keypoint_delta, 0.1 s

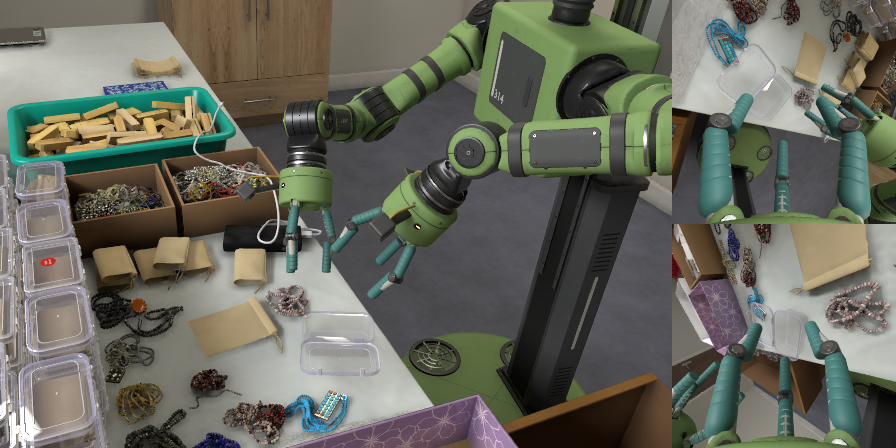R -19 580 788, 2 76 -65, -57 54 61, 57. L 67 517 705, -53 84 9, -83 -54 17, 79. Camera 688, 3 54 84, 100 -5 0

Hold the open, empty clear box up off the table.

R502519473494508506502506514 L498505500504504500498498506
